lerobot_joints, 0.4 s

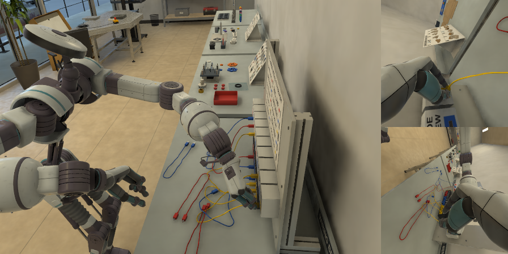R joints 90 106 -68 120 136 -46 -105, 534 -475 1143, 65 4 -76, 1 100 6, 8, tips 21 38 153, 23 79 155, 8 54 93. L joints 106 -7 -88 55 62 -37 -25, 900 -366 1039, 63 1 -77, -9 99 -6, 1, tips 24 -42 153, 26 -71 155, 9 -55 78. Torso joints 482. Base. Camera 836 -1181 1830, -15 85 -50, 99 14 -6
{"right_j1.pos": 90.4, "right_j2.pos": 105.9, "right_j3.pos": -68.3, "right_j4.pos": 120.0, "right_j5.pos": 136.4, "right_j6.pos": -46.1, "right_j7.pos": -105.3, "right_grip.pos": 7, "right_thumb_x.pos": 21.0, "right_thumb_y.pos": 37.8, "right_thumb_z.pos": 153.5, "right_index_x.pos": 23.2, "right_index_y.pos": 78.7, "right_index_z.pos": 155.1, "right_middle_x.pos": 8.4, "right_middle_y.pos": 54.0, "right_middle_z.pos": 93.1, "left_j1.pos": 105.8, "left_j2.pos": -6.6, "left_j3.pos": -87.8, "left_j4.pos": 55.1, "left_j5.pos": 62.3, "left_j6.pos": -36.9, "left_j7.pos": -25.4, "left_grip.pos": 1, "left_thumb_x.pos": 23.8, "left_thumb_y.pos": -41.8, "left_thumb_z.pos": 153.0, "left_index_x.pos": 25.8, "left_index_y.pos": -70.7, "left_index_z.pos": 154.8, "left_middle_x.pos": 9.0, "left_middle_y.pos": -55.4, "left_middle_z.pos": 78.5, "t1.pos": 482.1, "forward.pos": 0.0, "left.pos": 0.0, "turn_left.pos": 0.0}

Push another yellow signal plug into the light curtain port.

{"right_j1.pos": 90.3, "right_j2.pos": 105.7, "right_j3.pos": -68.2, "right_j4.pos": 119.8, "right_j5.pos": 136.3, "right_j6.pos": -46.1, "right_j7.pos": -105.2, "right_grip.pos": 7, "right_thumb_x.pos": 21.1, "right_thumb_y.pos": 37.6, "right_thumb_z.pos": 153.5, "right_index_x.pos": 23.4, "right_index_y.pos": 78.6, "right_index_z.pos": 155.0, "right_middle_x.pos": 8.3, "right_middle_y.pos": 54.2, "right_middle_z.pos": 92.7, "left_j1.pos": 105.6, "left_j2.pos": -7.1, "left_j3.pos": -87.6, "left_j4.pos": 53.3, "left_j5.pos": 63.4, "left_j6.pos": -36.4, "left_j7.pos": -27.3, "left_grip.pos": 0, "left_thumb_x.pos": 24.7, "left_thumb_y.pos": -62.8, "left_thumb_z.pos": 146.0, "left_index_x.pos": 27.8, "left_index_y.pos": -50.5, "left_index_z.pos": 146.8, "left_middle_x.pos": 9.0, "left_middle_y.pos": -55.4, "left_middle_z.pos": 78.4, "t1.pos": 482.0, "forward.pos": -0.1, "left.pos": 0.0, "turn_left.pos": 0.0}
